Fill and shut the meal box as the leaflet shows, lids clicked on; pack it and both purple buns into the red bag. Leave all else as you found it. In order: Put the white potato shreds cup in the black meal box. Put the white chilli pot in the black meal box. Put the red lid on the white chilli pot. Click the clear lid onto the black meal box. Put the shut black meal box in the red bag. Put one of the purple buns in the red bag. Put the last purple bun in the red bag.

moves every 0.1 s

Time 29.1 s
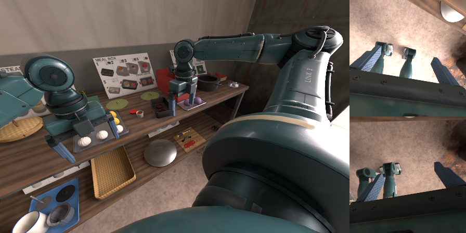C537 R507569353500600499568500573110e579510330 L440570304499600500568500573110e403541245 E454537

hold
L498500497
L495501493e492496493
L490502487500499500500e486492485
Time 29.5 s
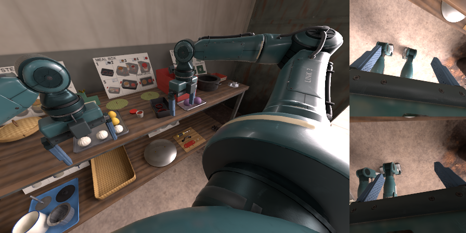C537 R507569353500600499568500573110e579510330 L439570302499600500568500573110e401540243 E454537

L486502480500498500500e480486477
L480503472500498500500e475482468
L474503465500498500500e472479458
L472504460500498499500e473485453
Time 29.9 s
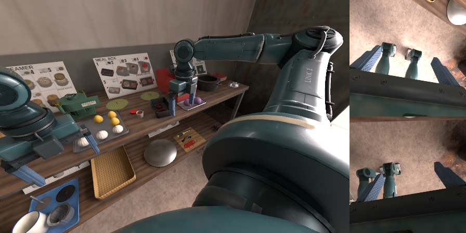C537 R507569353500600499568500573110e579510330 L429571288499600501566500575110e391533229 E454537

L471504458499497499500e477497454
L470504458499497500500e480505453
L470505459499498500500e484506453
L470505459499498500500
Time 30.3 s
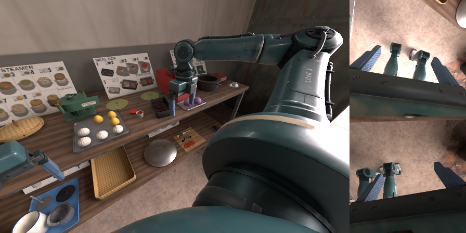C537 R507569353500600499568500573110e579510330 L416574269500600500563500578110e382533208 E454537

L470504459500497500500
L470504458500497500500
L470504458499497500500
L471505459499498500500
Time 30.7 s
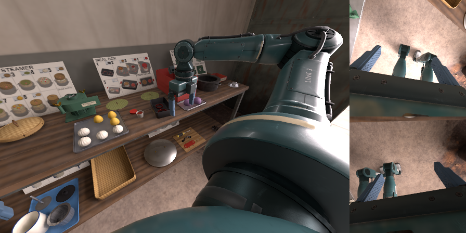C537 R507569353500600499568501573110e579510330 L403576250500600500560500580110e380536184 E454537

L470505459500498500500
L470504459500497500500
L471504460499497500500
L475504465499498500500
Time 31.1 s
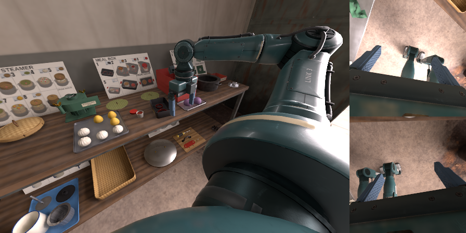C537 R507569353500600499568500573110e579510330 L391578232500600500557500582110e385539162 E454537

L479503471500498500500
L484503478
L489502485
L495501493
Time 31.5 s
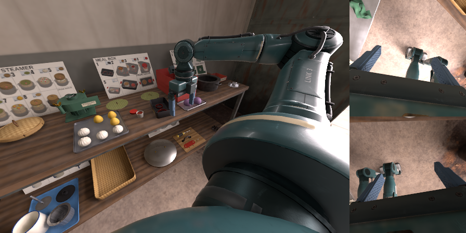C537 R507569353500600499568500573110e579510330 L385579224500600500556499583110e390539151 E454537

L498500498
hold
L500500500500499500500
hold
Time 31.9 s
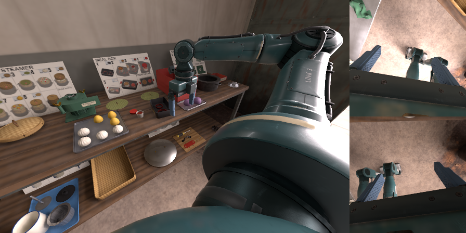C537 R507569353500600499568500573110e579510330 L385579223500600500555500584110e390539150 E454537

hold
E510499
E535498
E568496
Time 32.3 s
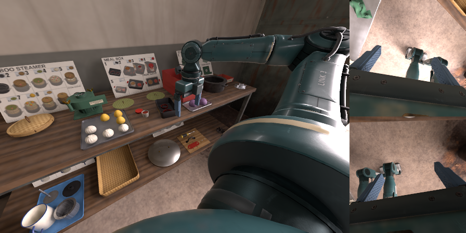C537 R517569352500600499574500567110e587510324 L385579233500600500561500579110e384539159 E459537

E598495
E615494
E616494
E598494
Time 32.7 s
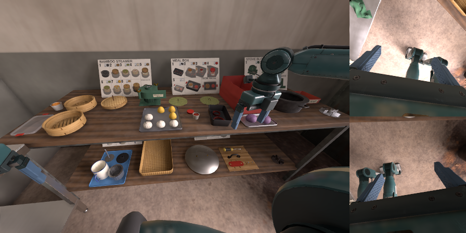C535 R573569330500600500597500525110e622511272 L400579285500600500591500542110e366540220 E486536

E566496
hold
hold
hold
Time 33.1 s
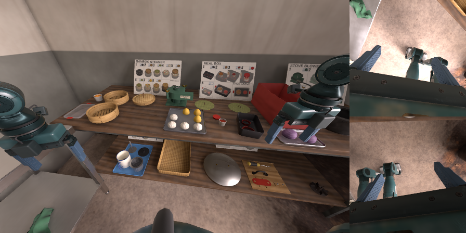C535 R589570316500600500600500509110e627511251 L411580301500600500597500526110e367540243 E496535

hold
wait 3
B501501499
B502504497
B504507494
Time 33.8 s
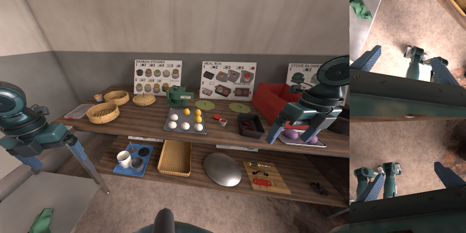C535 R589570316500600500600500508110e628511251 L412579301500600500597500525110e367540243 E496535

B506510491
B508513488
B509517485
B511520482
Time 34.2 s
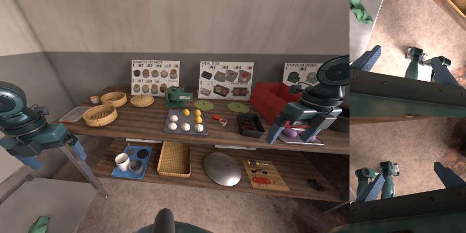C535 R589570316500600500600500508110e628511251 L412579301500600500597500525110e368540242 E496535

B513522480
B515525478
B516527476
B517529474
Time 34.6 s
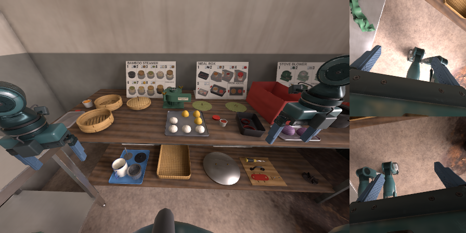C535 R589570316500600500600500508110e629511252 L412580301500600500597500525110e368540241 E496535

B518531472
B520533470
L500500500 B521535469
B521536468
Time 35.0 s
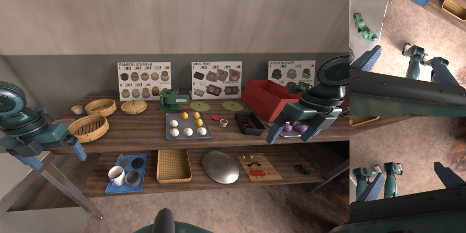C535 R589570316500600500600500508110e629511252 L412580301500600500597500525110e369540241 E496535

B522536467
B522537467
B523538466
B523538466
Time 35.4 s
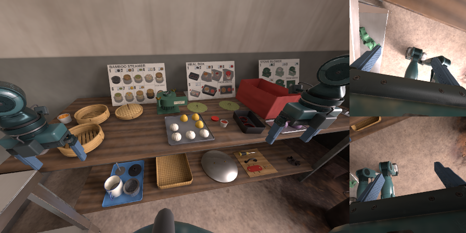C535 R589570316500600500600500508110e629511252 L412579301500600500597500525110e369540241 E496535

B522537466
B522536467
B522536468
B521535468
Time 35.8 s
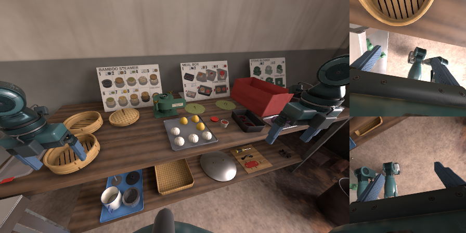C535 R589570316500600500600500508110e629511252 L412580301500600500597500525110e369540241 E496535

B520534469
B519533470
B518531473
B517529474
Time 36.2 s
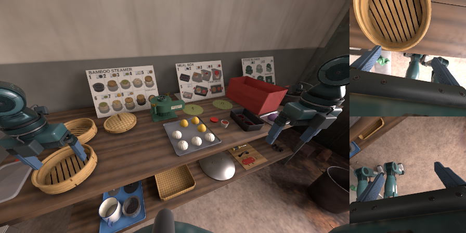C535 R589570316500600500600500508110e629511251 L412580301500600500597500525110e369540241 E496535

B516526476
B514524479
B512521481
B511519483
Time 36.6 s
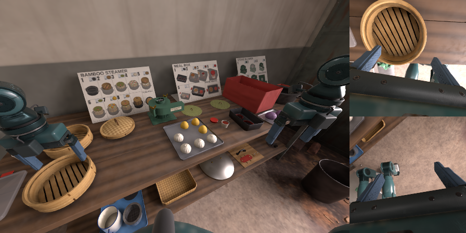C535 R589570316500600500600500508110e628511251 L412580301500600500597500525110e368540242 E496535

B509516486
B507513489
B505509492
B504506494
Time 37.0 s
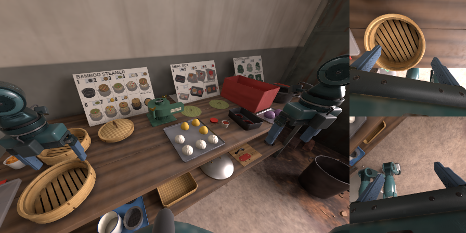C535 R589570316500600500600500508110e628511251 L412580301500600500597500525110e367540243 E496535

hold
hold
hold
E504500
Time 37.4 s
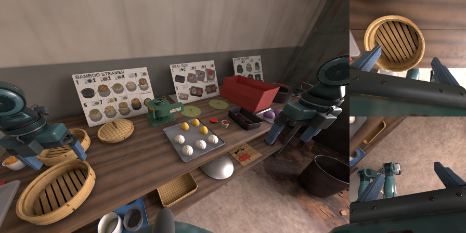C535 R589570316500600500600500508110e627511251 L412579301500600500597500525110e367540244 E496535

E521498
E550496
E583493
E613491
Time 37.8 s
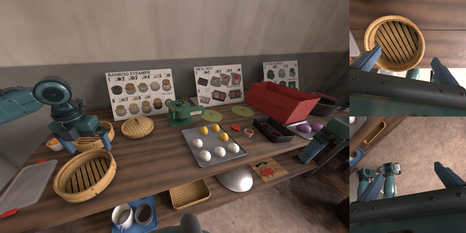C534 R608570292500600500599500485110e630511220 L432580320500600500600500502110e375541274 E510534

E634489
E641489
E636489
E618491
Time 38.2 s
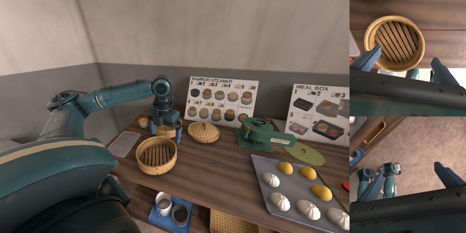C531 R626571220499600500573500431110e603513148 L497581342500600500584500445110e423542337 E544531

E589493
E553496
hold
hold
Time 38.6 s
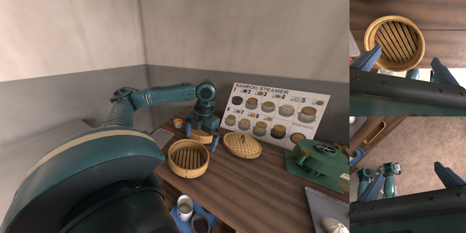C530 R620572190500600500554500416110e581513125 L524582340500600500568500427110e452542352 E558530

hold
hold
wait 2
L499501505500500500466
L497502512500501500500
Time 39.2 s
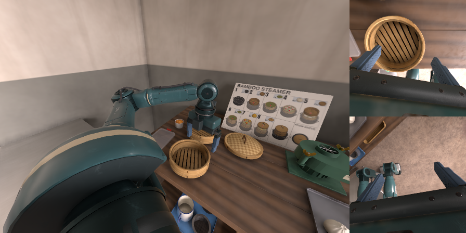C530 R620572189499600500554500416110e581513125 L525582340500600500567500426108e452542352 E558530

L495503522500502500500
L493504531500503500500
L490505540500503500500
L488506547501503500500
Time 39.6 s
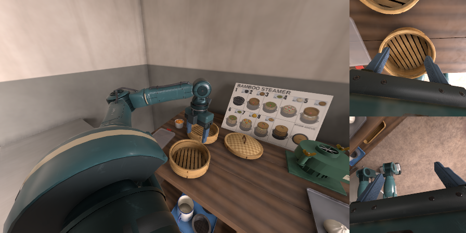C530 R620572189499600500554500416110e581513125 L522583353500600499564499423076e448543351 E558530

L488507551501504500500
L488507552501505500500
L487507553501504500500
L487507552501504500500
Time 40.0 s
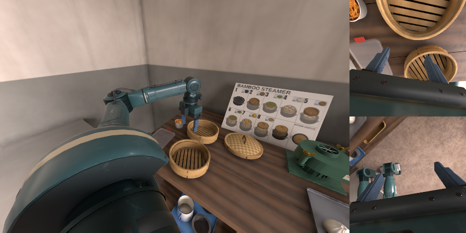C530 R620572189500600500554500416110e581513125 L516586376500600499559500420076e447543350 E558530

L488507552501504500500
L488506553501504500500
L488506552501504500500
L489507550501504500500e521499506
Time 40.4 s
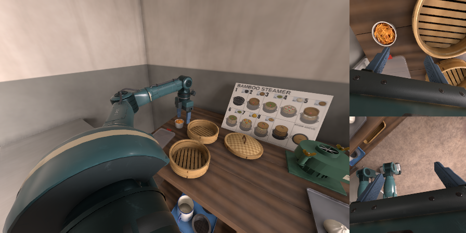C530 R620572189500600500554500416110e581513125 L509589399500600499554499416076e453544352 E558530

L491506543501504500500
L493504535502503500500
L495503524501502500500
L497501516501501500500
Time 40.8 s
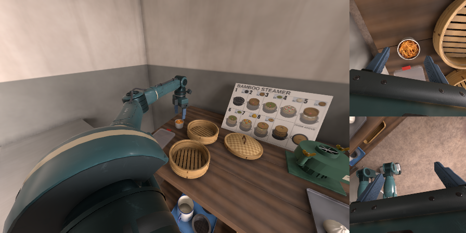C530 R620572189500600500554500416110e581513125 L505592414500600499550499414076e462545354 E558530

L500500508
hold
hold
L500500500
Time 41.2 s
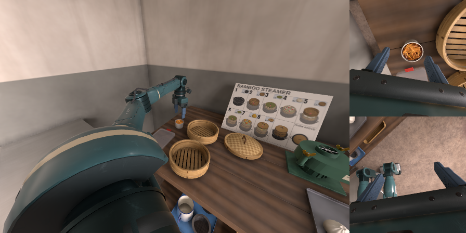C530 R620572189499600500554500416110e581513125 L505592416500600500550500413076e464545354 E558530

hold
L500502497
L500504494
L499509492
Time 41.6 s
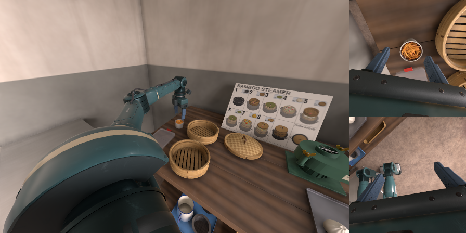C530 R620572189499600500554500416110e581513125 L505593415500600500550500413076e462545354 E558530

L499515491
L499520492
L500521495
L500519498
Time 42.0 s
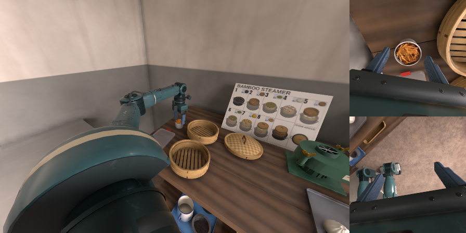C530 R620572189499600500554500416110e581513125 L505602412500600500550500413076e458547353 E558530

L500515500
L500510500
L500505500
L500502500
